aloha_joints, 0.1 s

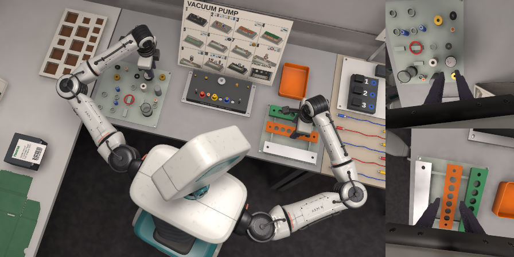R joints 89 48 -80 96 91 -99 126, 484 -246 907, 0 1 -100, 97 23 0, 55. L joints 99 68 -86 101 96 -102 -38, 438 374 947, 0 -1 -100, 95 32 0, 29. Torso joints 294. Base. Camera -69 -76 2267, 26 14 -96, 45 -89 -1
[1.736, 1.186, -1.503, 1.758, 1.682, -1.773, -0.662, 0.23, 1.555, 0.829, -1.402, 1.679, 1.584, -1.726, 2.194, 0.43, 0.294, 0.000, 0.000, 0.000]

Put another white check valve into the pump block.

[1.717, 1.270, -1.492, 1.704, 1.646, -1.782, -0.803, 0.23, 1.555, 0.829, -1.402, 1.679, 1.583, -1.727, 2.194, 0.43, 0.294, 0.000, 0.000, 0.000]
